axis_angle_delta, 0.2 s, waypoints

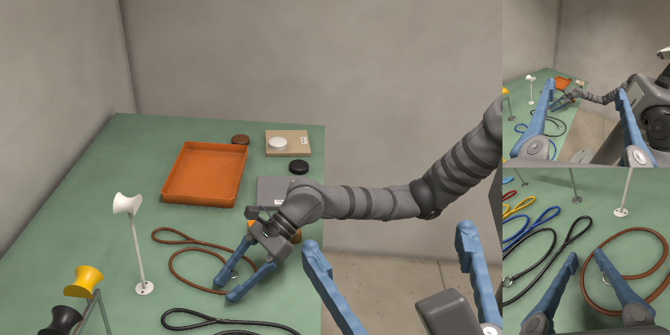R 588 14 820, 54 60 -59, 74 -67 0, 35. L 323 336 1304, 28 -96 -7, -95 -29 12, 124. Camera 366 664 1609, 21 -80 -57, -97 -25 -1

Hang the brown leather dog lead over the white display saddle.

right gripper: 0.0
left position: 0.0 0.0 0.0
